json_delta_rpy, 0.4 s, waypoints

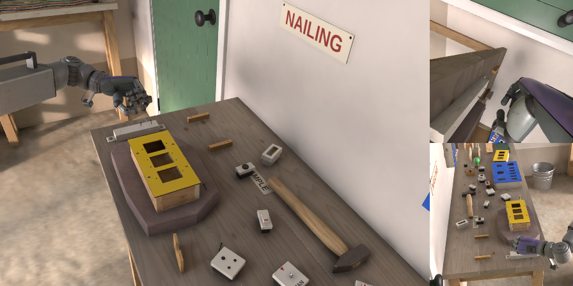R 736 315 75, 16 -94 -31, 99 16 3, 0, tips 18 35 104, 19 61 104, 6 36 87, -8 32 78, -18 32 70. Base. Camera 545 -482 601, 37 70 -62, 89 -44 3

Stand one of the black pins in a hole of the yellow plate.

{"arm": {"position": {"x": -0.5, "y": -0.4, "z": -5.9}, "thumb": {"thumb_x": -0.1, "thumb_y": -0.2, "thumb_z": 0.0}, "index": {"index_x": 0.4, "index_y": -0.7, "index_z": -0.2}, "middle": {"middle_x": -0.2, "middle_y": 0.4, "middle_z": 0.2}, "ring": {"ring_x": 0.0, "ring_y": -0.1, "ring_z": -0.6}, "little": {"little_x": 0.4, "little_y": 0.1, "little_z": -0.4}}, "base": {"forward": -0.1, "left": 0.0, "turn_left": 0.0}}
